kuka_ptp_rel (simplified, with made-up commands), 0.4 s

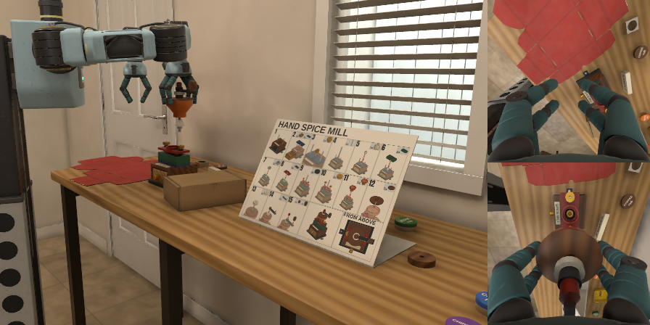R joints 93 10 -81 90 -87 99 -122, 424 40 301, 0 0 -100, 92 39 0, 76, tips 19 -45 131, 19 47 131, -19 47 131, -19 -45 131. L joints 137 75 -122 143 -72 90 54, 300 236 294, 0 0 -100, 98 -18 0, 30, tips 19 23 131, 19 -23 131, -19 -23 131, -19 23 131. Torso joints 822. Base. Camera 158 -1412 406, 32 92 -21, 95 -32 1

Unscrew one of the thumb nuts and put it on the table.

R: PTP_REL {A1 -0.96, A2 14.31, A3 0.85, A4 4.63, A5 -0.23, A6 0.98, A7 -9.76}
R: GRIP(61.4)
L: PTP_REL {A1 -4.86, A2 -6.30, A3 -0.67, A4 -2.42, A5 -4.10, A6 -5.87, A7 -40.65}
L: GRIP(30.0)
